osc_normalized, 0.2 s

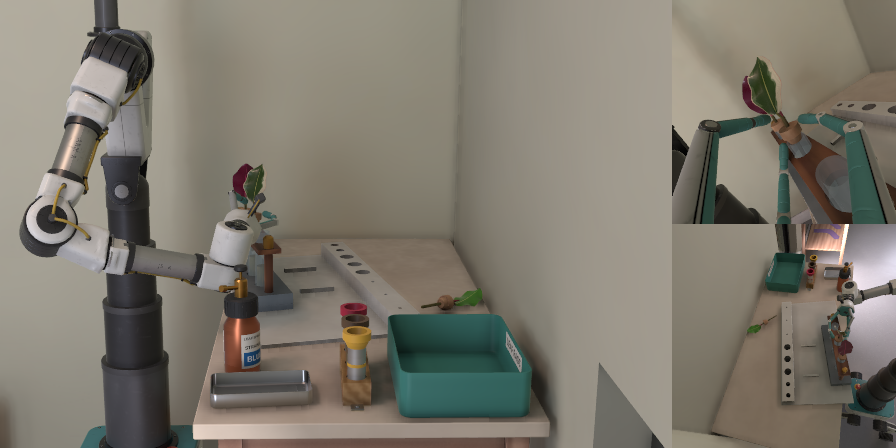R 296 -72 192, 7 100 -2, 46 -5 -89, 49, tips 0 -30 199, 27 16 200, -27 15 200. Base. Camera 442 -2296 705, 2 97 -24, 100 -2 0

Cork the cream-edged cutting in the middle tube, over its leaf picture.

[-0.002, -0.010, 0.000, -0.065, -0.012, 0.029, 0.46, 0.000, 0.000, 0.000, 0.000, 0.000, 0.000, 0.006, -0.002, 0.000, 0.000, 0.000, 0.000]
